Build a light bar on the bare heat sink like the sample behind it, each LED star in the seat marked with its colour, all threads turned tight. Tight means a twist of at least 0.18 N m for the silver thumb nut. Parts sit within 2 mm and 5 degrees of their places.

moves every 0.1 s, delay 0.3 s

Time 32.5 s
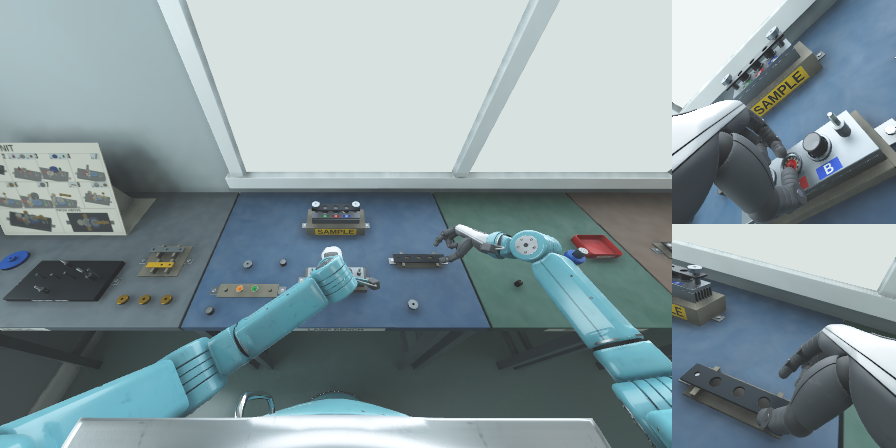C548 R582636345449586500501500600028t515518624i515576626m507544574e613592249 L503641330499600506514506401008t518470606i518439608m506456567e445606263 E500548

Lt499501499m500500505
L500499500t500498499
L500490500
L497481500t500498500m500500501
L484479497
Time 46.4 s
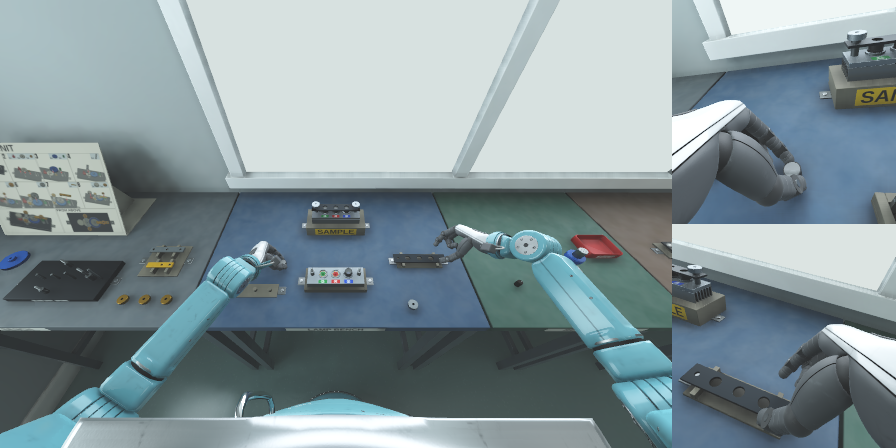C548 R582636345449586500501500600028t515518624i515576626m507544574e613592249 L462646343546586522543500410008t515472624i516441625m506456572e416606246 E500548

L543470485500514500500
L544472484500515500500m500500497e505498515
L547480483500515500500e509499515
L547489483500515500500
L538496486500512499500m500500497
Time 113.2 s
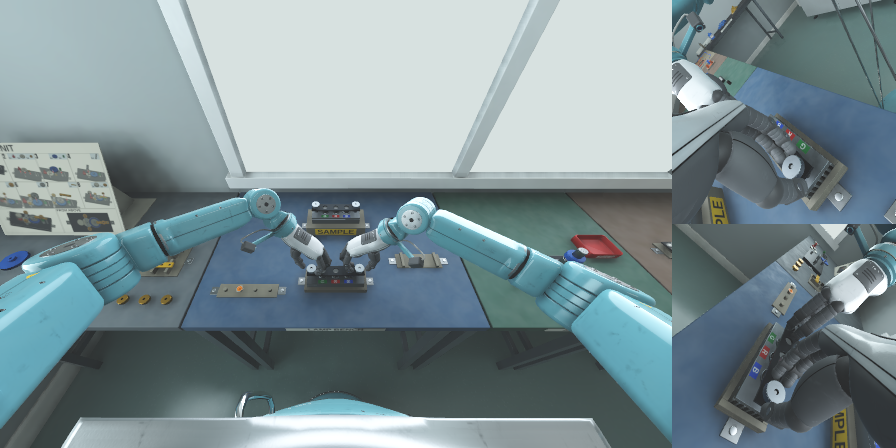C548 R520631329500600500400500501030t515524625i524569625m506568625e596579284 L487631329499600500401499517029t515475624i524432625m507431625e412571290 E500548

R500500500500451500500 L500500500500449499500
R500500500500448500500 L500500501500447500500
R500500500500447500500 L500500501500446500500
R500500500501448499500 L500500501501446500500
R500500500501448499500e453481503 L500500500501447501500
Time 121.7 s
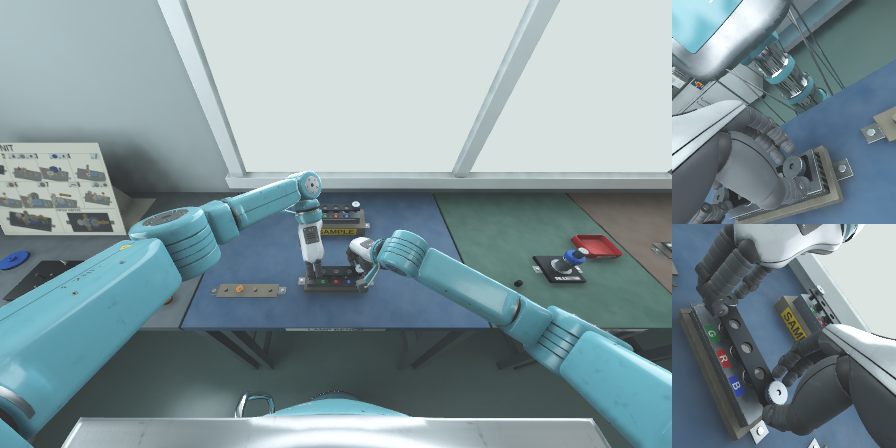C548 R520632329500600500454500589032t513523624i524570625m506570625e594593271 L488632330500600500469500595030t518476624i523429625m506432625e445566300 E500548

Rt501505500i500496500m500497500 Lt499496500i501502500m501502500
Rt501506500i500494500m500495500 Lt499494499i501507500m500507500
R499500500t501506500i500494500m500495500 L500501500t499494499m500510500
Rt500503500i500494500m500495500 Lt500495500i500505500m500504500
Rt500500499i500495500m500495500 L500500500500501500500t500501500i499500500m500504500
Rt501508498i499496499m500497499 L500500500t501487497i498507498m500505498
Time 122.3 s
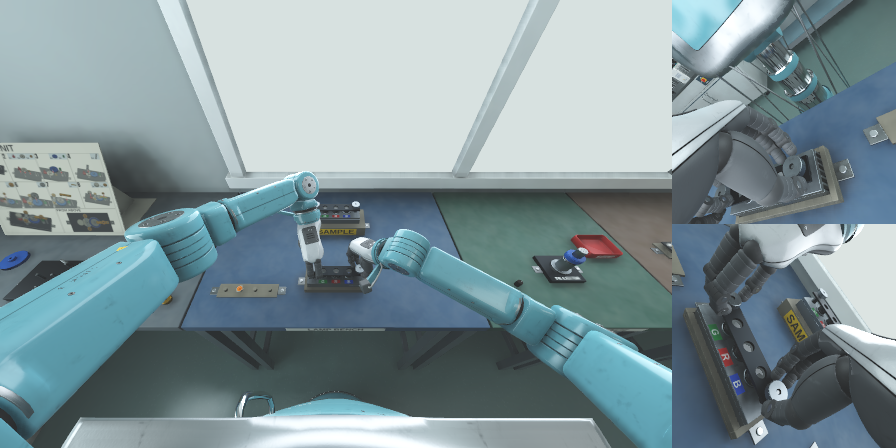C548 R520632329500600500452500588022t515528625i524564626m506565626e595593271 L488632330500600500467500595021t515472624i524436625m506436625e443567300 E500548

R500500500499503500500t503523492i498490496m500491495 L500500500500503500500t503473489i498514495m499512494
R500500500499513500500t505537485i497484493m499485492 L500500500500513500500t504467486i498517494m499514493
R500500500500524500500t505539481i497482492m499482491 L500500500500524500500
R501500500501530500500t504535484i497484493m499483492 L500500500500529501500t503466485i496518493m500514493
R502500500501531499500t504528489i498488496m500485494 L499500499500531501500t502465484i496520492
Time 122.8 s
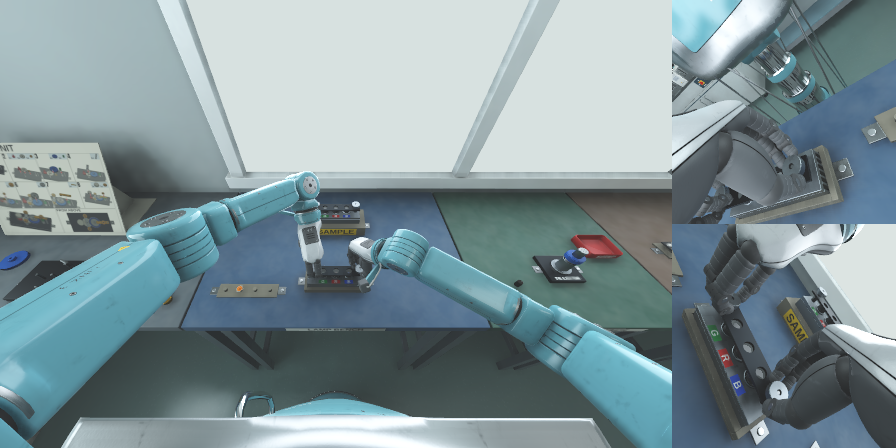C548 R520632329500600499455500590018t515530624i524561625m506563625e594593271 L488632330501600500472500596017t516470624i524437625m506439624e444567300 E500548

R502500501500531499500t506531487i498487495m500482492 L498500500500531500500
R503500501500530499500t509534484i498485494m500479490e474507501 L498500500500529500500t500465483
R503500501500519499500t511534484i497486494 L498500500501519501500
R503500501500508499500t513532486i496488495m499479490
Rt513530488i496490496m498480491
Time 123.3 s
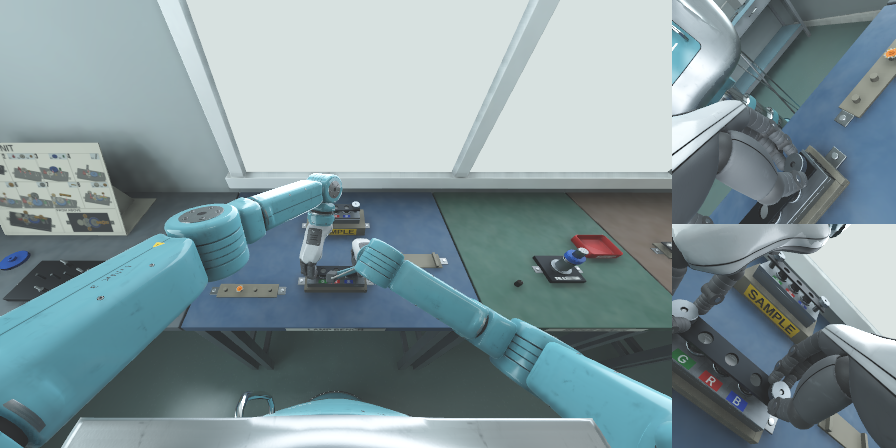C548 R519632329499600500506500600015t509532623i525558625m506566626e582600268 L488632329501600499524500597015t518470624i524436625m507442623e458564300 E500548

Rt514528488
Rt511522492i498493497m500485494 Lt498474489i498516494m499508496
R503500500500499499500t503508498i499497499m501495498 L497500501500498500500t499491498i499506499m500503499
R503499500500496499500t499500500i500500499m501500500 L497499501500495500500t500501500i500499500m500499500
R503498501499489500500t499499500i500500499m500501500 L496498502500489500500t500501500i500499500
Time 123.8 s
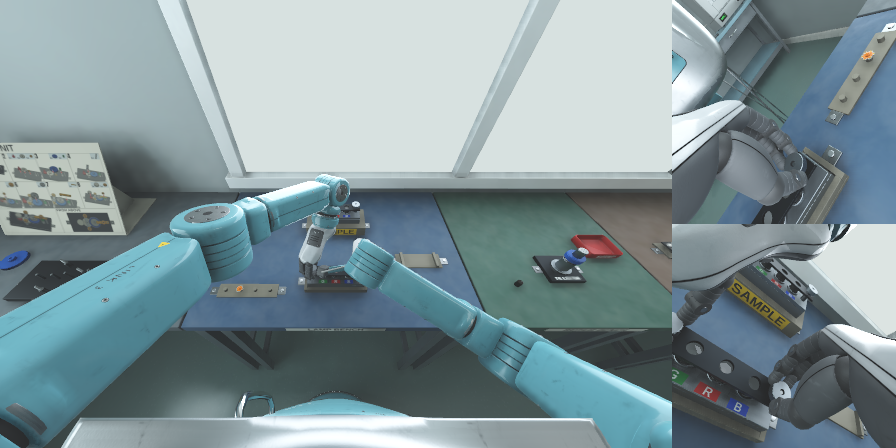C548 R519632329499600500518500598015t509532623i525558624m505566626e577601269 L489632329500600500535500594015t519469624i524436626m507442623e460564299 E500548

R504498501499481500500t499498500i500501500m500501500 L495498503500482501500t500501500i500498500m500498500
R503498500500469500500t500498500i499501500m500502500 L496498503500469501500t500501500i500498500m500498500e478500503
R502499500500459499500t501494500i499505500m500505500 L497499501500459500500t500504500i500495500m500494500e463504504
R501501500500463500500t504494500i498507500m500504500 L498501501500463500500t499504500m500494500
R501502500500474501500t505496500i499507500m500501499 L499502501500474500500t498503500i500498500m500494500
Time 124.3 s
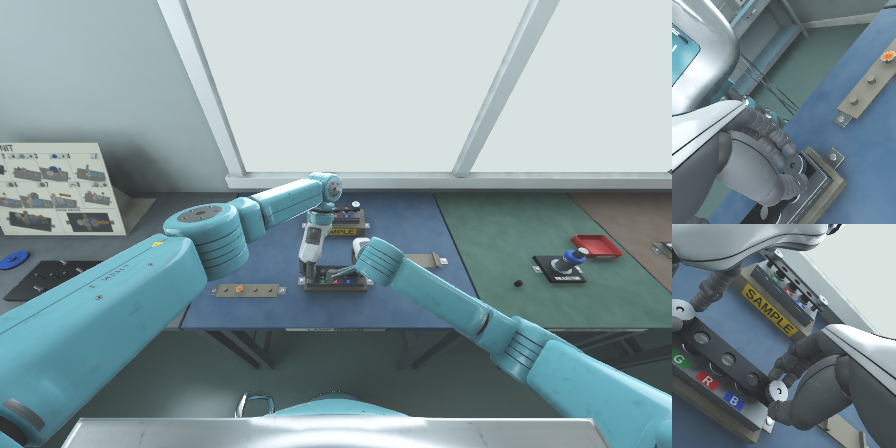C548 R520631329500600500490500599021t508529624i526563625m506568626e585598269 L488631330500600500507500600022t518472624i524433626m506437625e455564300 E500548

R501502500500487501500t505499500i499504500m500498499 L500501500500486500500t498501500
R501500500500495500500 Lt498500500m500499500
Ri500499500
R500500500500500500500 L500500500500500499500m500501500
R500500500
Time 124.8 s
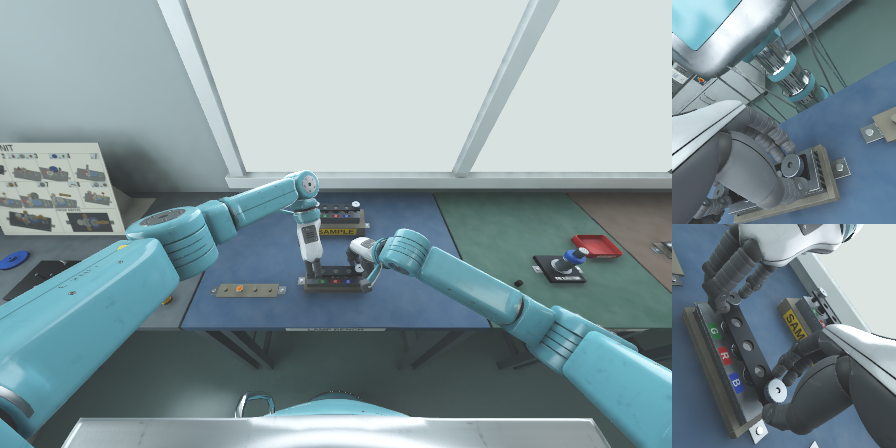C548 R520632329500600500452500588031t514524624i524570625m506570625e595593271 L487632330499600500468500595030t516476624i524430626m507430625e444566300 E500548

hold
Rt501501500i500498500m500498500 Lt499498500i500504499m500502500
R499500500t501507500i500493500m500492500 L501500499t499492500i500506499m500508500
R498500500t501503500i500498500m500498500 L502500499t500490500i500506500m500510500
Rt501509498i499496499m500496498 Lt500496500i500504500m500505500
R499500500500501500500t502521493i498491497m499491496 L501500500500501500500t501495499m500502499
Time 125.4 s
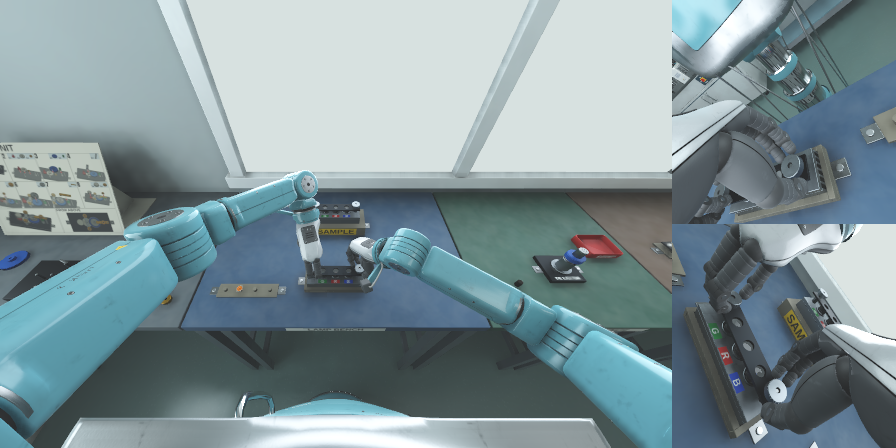C548 R520632329500600500451500587028t515525624i524568625m506568625e595593271 L487632330500600500467500595028t515475624i524432625m507432625e443566300 E500548

Rt502523492i498489497m499489496 Lt502480493i498509497m499508496
R499500500500502500500t502520494i499491498 L500500500500503500500t504466485i497515494m499515492
R500499500500513500500t503523492i499490497m500489496 L500500499500513500500t504463482i497518493m499517492
R500500500500524500500 L500500499500524500500t504464482i497520492m499517492
R500500500500530500500t505527489i498489496m500487494 L500500500500529500500t503464483m499516493
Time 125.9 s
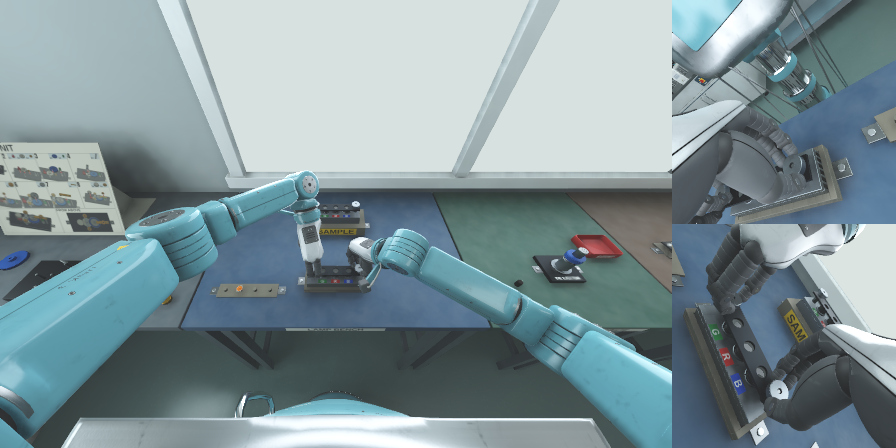C548 R520632329500600500452500588017t514531623i523562624m506564624e594593271 L488632330500600500469500595017t516469624i524435625m506438625e444566300 E500548

R500500500500531500500t507530487i497488495m499485493 L499500500500531501500m500514493
R501500501500531499500t509534485i497487495m499482492e473509499 L499499500500531501500t499465483i496521492m500513494
R502500501500529499500t508533485m499481491 L498499500500529501500
R503500501500519499500t510535484i498487495m499478490 L497500500500519501500t495464482m500512494
R503500500500508499500 L497500500
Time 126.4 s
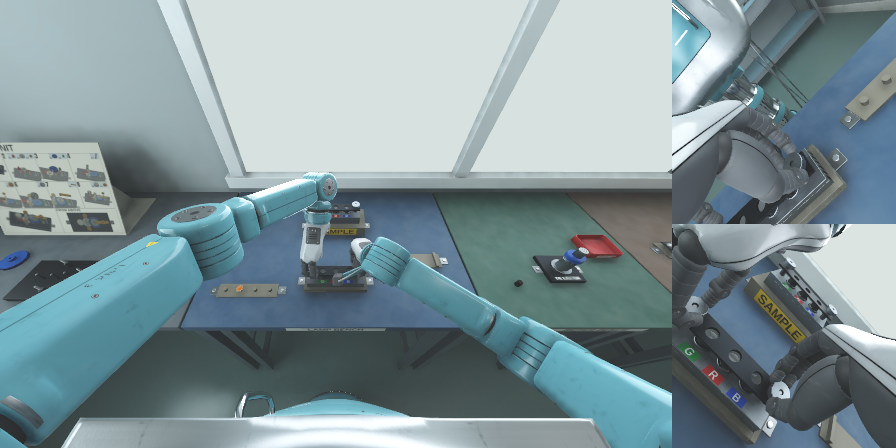C548 R519632328499600500496500600016t512532623i523560624m506566625e585599269 L488632330501600500513500599014t522468624i524435625m506441624e455564300 E500548

Lt491465483m501510495
hold
Rt510526490i497491497m501483493 Lt496473488i500517494m500507496
Rt504509497i499497499m501494498 Lt496490498i500506499m500503499
Rt500499500i500501500m500501500 Lt500501500i500499500m500499500
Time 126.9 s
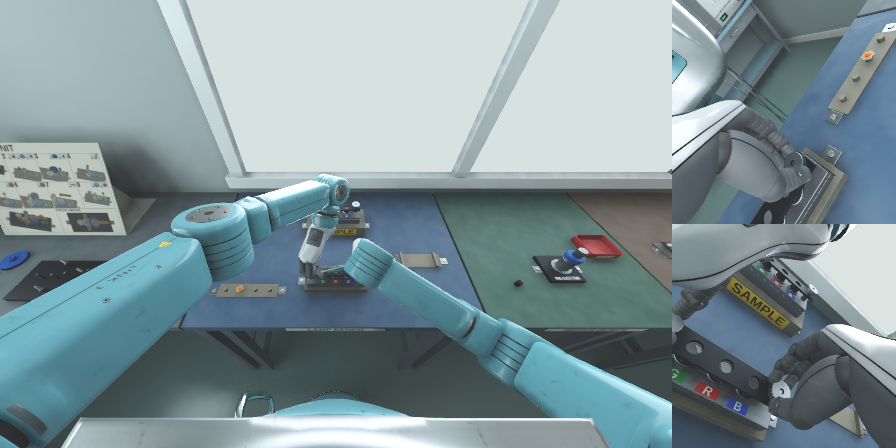C548 R519632328500600500518500598014t510533623i525558624m504566625e577601269 L488632329500600500535500594013t525468624i522435625m506443624e460563299 E500548

Rt500499500 Lt499501500i499499500
Rt500499500i500501500m499501500 Lt499501500i499498500m500498500
Rt500499500i500501500m499502500 Lt499502500i499498500m500497500
Rt501494500i500505500m500506500 Lt497506500i500494500m500492500
Rt503492500i500508500m501505500 Lt493508500i501493500m501488501
Rt505493501i499509501m502502500 Lt492506500i502496500m501487501
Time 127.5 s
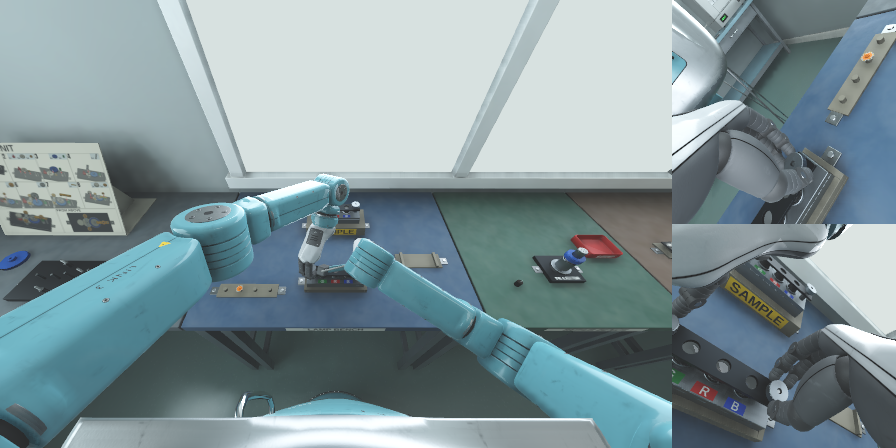C548 R519632329500600500519500598020t510530623i526562624m504567625e577601269 L488632329500600500535500594018t526470624i522432625m505441624e460563299 E500548

Rt504497501i498505501 Lt493503500i502500500m501493501
R500499500 L500498500i501503500m501499500
R500491500 L500491500m500502500
R501482500500499500500 L499482500t499500500
R508474499500496500500t501500500 L490474499500496500500e471486509
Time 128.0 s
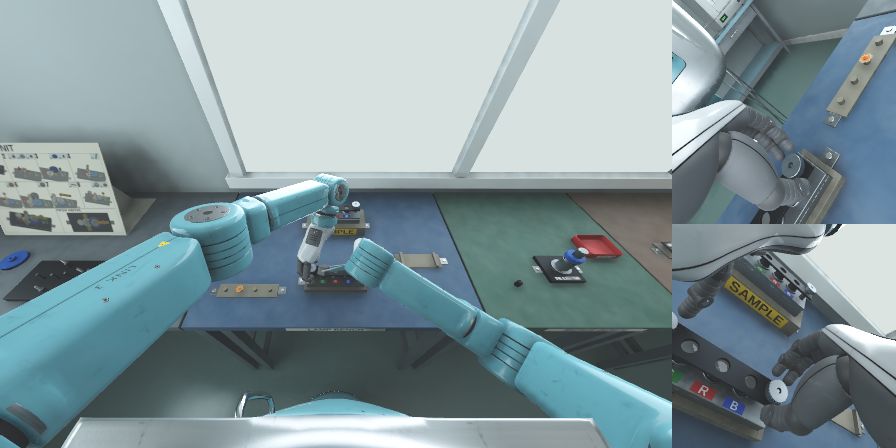C548 R520632329500600500518500598034t514522624i524571625m506571625e577601269 L488632330500600500535500594035t517477624i523427625m506427625e460563299 E500548

R519471497500492500500 L480471497500492499500e458481512
R531476496500487500500 L469476496500487500500e448480507
R539484495500484500500 L462484494500484500500e445486502
R542489494499483500500 L459488493499482500500e446492496
R539489494500483500500 L460490494499483500500e451495492
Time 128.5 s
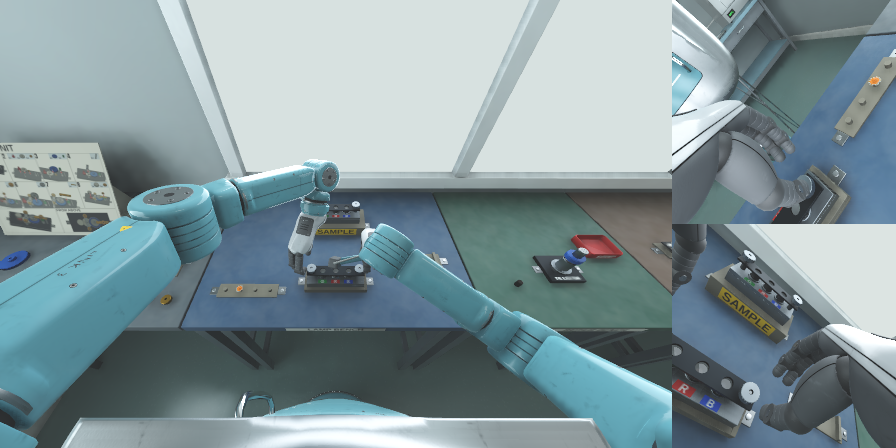C548 R525620328500600500510500600034t515523624i524571625m506571625e582598271 L482620329500600501528499596033t516478624i523429625m506429625e448558303 E500548

R530491495500487500500 L469492496499487499500e464496492
R520495497500492500500 L479495497499492500500
R511498499500496500500 L490497499500496500500
hold
R500500500
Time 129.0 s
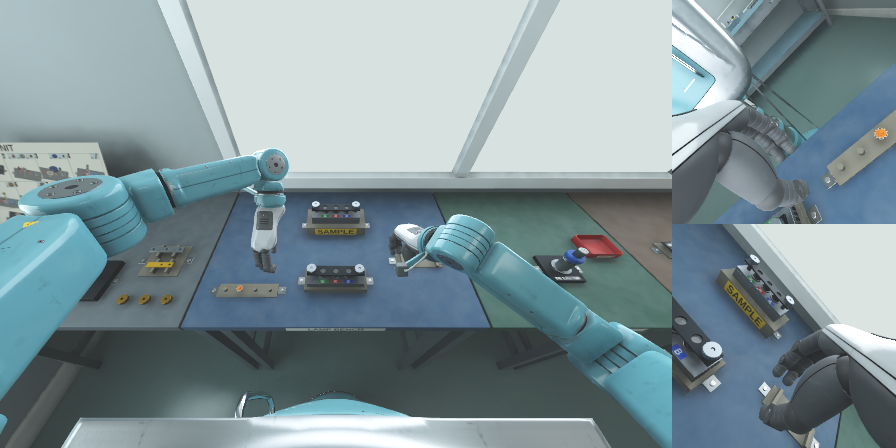C548 R544615325500600500482500598034t515523624i524571625m506571625e606590264 L463615326500600500500500600033t516478624i523429625m506429625e422553301 E500548

hold
hold
hold
hold
hold
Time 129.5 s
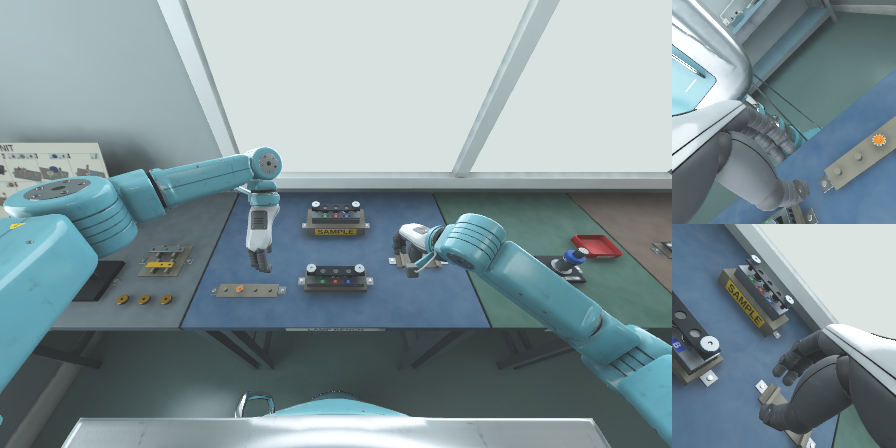C548 R546614325500600500480500598034t515523624i524571625m506571625e609589262 L462614326500600501498499600033t516478624i523429625m506429625e419552300 E500548

hold
hold
hold
hold
hold
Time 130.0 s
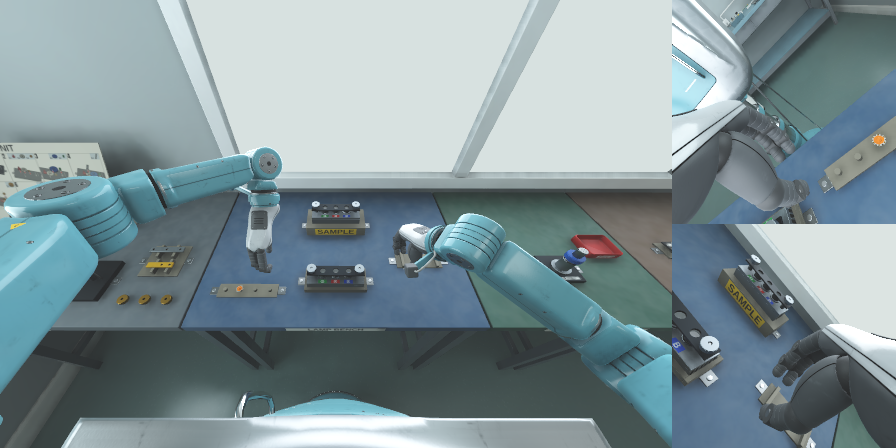C548 R546614325500600500480500598034t515523624i524571625m506571625e609589262 L462614326500600501498499600033t516478624i523429625m506429625e419553300 E500548

done
